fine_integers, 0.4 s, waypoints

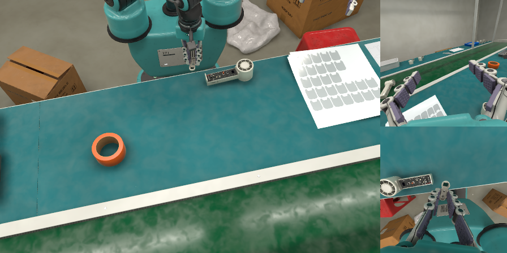R 286 28 855, -1 2 -100, -32 -95 -2, 19. L 358 390 1067, 88 -48 -7, -47 -88 11, 116. Camera 1051 -67 1714, -51 4 -86, 16 99 -4
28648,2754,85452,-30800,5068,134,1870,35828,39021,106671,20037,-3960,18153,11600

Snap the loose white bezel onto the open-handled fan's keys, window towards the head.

29460,6237,85582,-30739,-4398,-20,1287,35812,39008,106679,20029,-3977,18170,11599
